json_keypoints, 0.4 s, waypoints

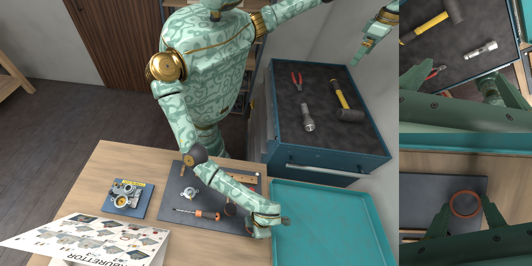R 573 -250 37, 1 0 -100, 82 -57 0, 53. L 458 361 476, 0 0 -100, 0 -100 0, 110. Base. Camera 554 -514 867, -45 39 -80, 66 75 0
{"right": {"points": [572.6, -250.7, 157.4, 543.5, -229.5, 37.3, 603.1, -271.3, 37.5]}, "left": {"points": [458.2, 361.5, 595.8, 458.5, 296.3, 475.9, 458.3, 426.3, 475.7]}, "base": [0.0, 0.0, 0.000]}

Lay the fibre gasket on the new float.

{"right": {"points": [538.8, -280.9, 218.1, 513.0, -262.3, 98.2, 565.5, -296.7, 98.0]}, "left": {"points": [457.9, 361.4, 595.9, 458.3, 296.2, 476.0, 458.1, 426.2, 475.8]}, "base": [0.1, 0.1, 0.000]}
